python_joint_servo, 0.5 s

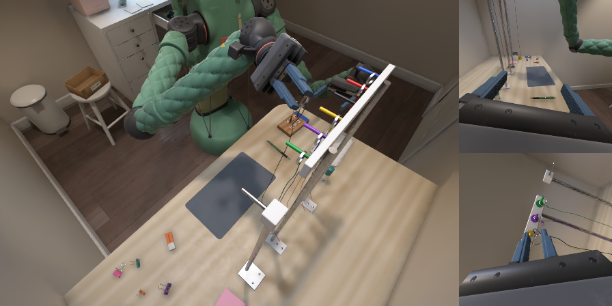R joints 82 48 -43 105 14 -78 -74, 896 -402 1304, 95 -32 2, -15 -53 -84, 23. L joints 42 15 -16 107 -86 72 -46, 774 1 978, 7 -100 -7, -98 -5 -21, 110. Torso joints 455. Camera 1077 -687 1590, -45 32 -83, 58 81 0
right.servo_j([1.432, 0.841, -0.757, 1.835, 0.248, -1.357, -1.299])
right.gripper.move(0.023)
left.servo_j([0.729, 0.255, -0.281, 1.862, -1.496, 1.253, -0.806])
left.gripper.move(0.110)
torso.move(0.455)

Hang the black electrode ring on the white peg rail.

right.servo_j([1.456, 0.780, -0.775, 1.839, 0.204, -1.410, -1.280])
right.gripper.move(0.000)
left.servo_j([0.729, 0.255, -0.283, 1.863, -1.498, 1.253, -0.804])
